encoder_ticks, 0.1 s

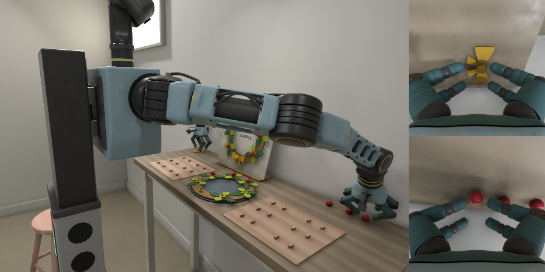R joints 83 55 -110 54 -67 43 67, 625 -460 9, 42 11 -90, -25 97 0, 29, tips 19 -23 109, 19 23 109, -19 22 109, -19 -22 109. L joints 84 40 -105 45 -80 73 92, 592 397 12, 1 0 -100, 3 100 0, 36, tips 19 26 110, 19 -26 111, -19 -26 110, -19 26 111. Torso joints 686. Base. Camera -178 -749 397, 56 80 -22, 82 -57 1
2995,2672,801,2665,1283,2536,2810,29,19,-23,109,19,23,109,-19,22,109,-19,-22,109,2998,2506,858,2565,1139,2874,3099,36,19,26,110,19,-26,111,-19,-26,110,-19,26,111,686,0,0,2048

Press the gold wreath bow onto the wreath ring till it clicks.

2981,2664,805,2652,1290,2528,2801,29,19,-22,109,19,23,109,-19,22,109,-19,-23,109,2998,2507,857,2565,1139,2874,3099,36,19,26,110,19,-26,110,-19,-26,111,-19,27,110,686,0,0,2048
